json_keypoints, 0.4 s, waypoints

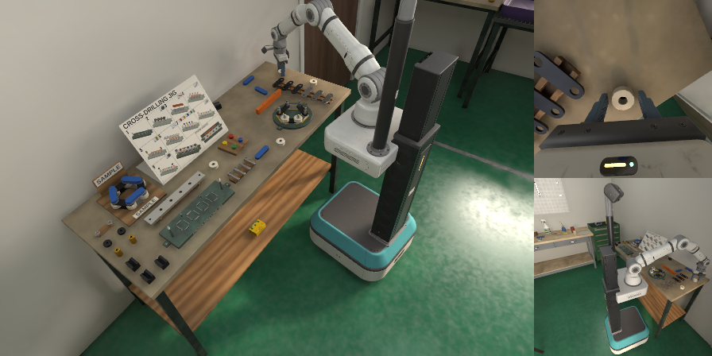R 719 -128 17, 1 0 -100, 88 -48 1, 54. Base. Camera -546 1135 1136, 51 -43 -75, -71 -70 -8
{"arm": {"points": [718.3, -127.6, 136.6, 686.7, -110.2, 16.3, 751.4, -145.8, 16.9]}, "base": [0.0, 0.0, 0.000]}

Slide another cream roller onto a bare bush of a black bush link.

{"arm": {"points": [718.2, -127.4, 137.1, 697.2, -115.8, 16.9, 740.9, -139.8, 17.3]}}
